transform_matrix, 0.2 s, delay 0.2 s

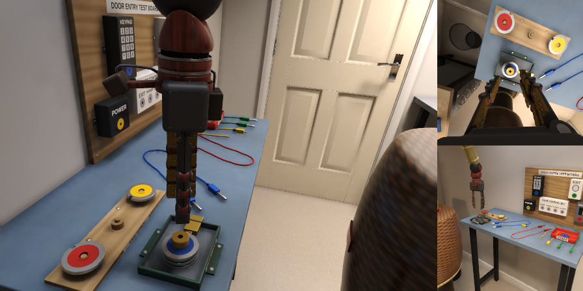R 456 158 121, 0 0 -100, 54 -84 0, 49. Camera 286 455 372, 33 -84 -43, -91 -40 7
matrix: 0.845 0.535 0.004 0.456 0.535 -0.845 0.000 0.158 0.004 0.002 -1.000 0.121; gripper: 0.049

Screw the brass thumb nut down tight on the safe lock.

matrix: 0.845 0.535 0.006 0.458 0.535 -0.845 0.000 0.158 0.005 0.003 -1.000 0.144; gripper: 0.100
